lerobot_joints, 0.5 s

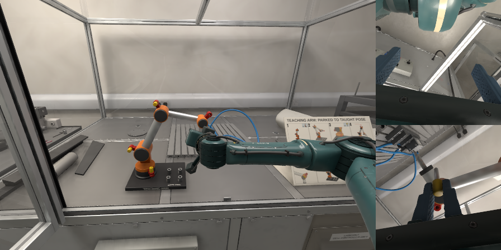R joints 97 59 -95 120 15 -82 110, 580 -299 240, 92 -34 -20, 39 86 34, 15. L joints 17 141 49 112 -15 113 -133, 152 209 418, 1 11 -99, 11 99 11, 110. Torso joints 342. Base. Head -24 19. Camera 114 -39 463, 86 -39 -32, -41 -91 0
{"right_j1.pos": 96.8, "right_j2.pos": 58.6, "right_j3.pos": -95.1, "right_j4.pos": 120.2, "right_j5.pos": 15.0, "right_j6.pos": -81.5, "right_j7.pos": 109.8, "right_grip.pos": 13, "left_j1.pos": 17.5, "left_j2.pos": 141.1, "left_j3.pos": 48.6, "left_j4.pos": 112.2, "left_j5.pos": -15.2, "left_j6.pos": 113.4, "left_j7.pos": -133.1, "left_grip.pos": 100, "t1.pos": 342.4, "forward.pos": 0.0, "left.pos": 0.0, "turn_left.pos": 0.0, "pan.pos": -24.4, "tilt.pos": 18.9}

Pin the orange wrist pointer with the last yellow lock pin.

{"right_j1.pos": 93.2, "right_j2.pos": 61.9, "right_j3.pos": -94.9, "right_j4.pos": 122.9, "right_j5.pos": -6.6, "right_j6.pos": -88.7, "right_j7.pos": 120.8, "right_grip.pos": 0, "left_j1.pos": 17.4, "left_j2.pos": 141.1, "left_j3.pos": 48.6, "left_j4.pos": 112.1, "left_j5.pos": -15.2, "left_j6.pos": 113.4, "left_j7.pos": -133.1, "left_grip.pos": 100, "t1.pos": 342.4, "forward.pos": 0.0, "left.pos": 0.0, "turn_left.pos": 0.0, "pan.pos": -24.4, "tilt.pos": 18.9}
